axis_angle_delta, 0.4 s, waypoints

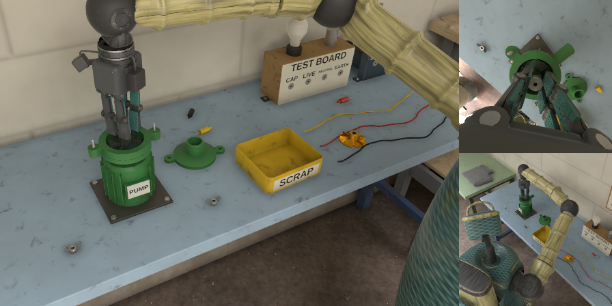R 745 220 965, 1 1 -100, 21 -98 0, 22. Camera 108 717 1519, 47 -63 -62, -78 -63 5

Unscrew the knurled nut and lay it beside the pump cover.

position: 0.0 -0.1 0.5; rotation: -0.03 0.05 1.00 9.0; gripper: 1.2
